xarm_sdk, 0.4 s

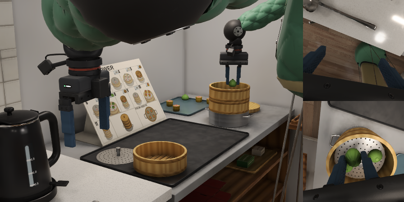R 453 -566 190, 0 0 -100, 94 35 0, 31. L 481 407 265, 0 0 -100, 0 -100 0, 110. Base. Camera 2 1055 529, 44 -86 -25, -89 -45 -1
right.set_servo_cartesian([453.0, -566.2, 189.8, 179.9, 0.2, 110.6])
right.set_gripper_position(237)
left.set_servo_cartesian([480.5, 406.6, 265.2, -180.0, 0.1, 0.0])
left.set_gripper_position(850)
base.move(0.0, 0.0, 0.0)

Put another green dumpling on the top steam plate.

right.set_servo_cartesian([453.1, -566.2, 156.0, 179.6, 0.2, 110.7])
right.set_gripper_position(225)
left.set_servo_cartesian([481.4, 406.5, 264.9, -180.0, 0.1, 0.0])
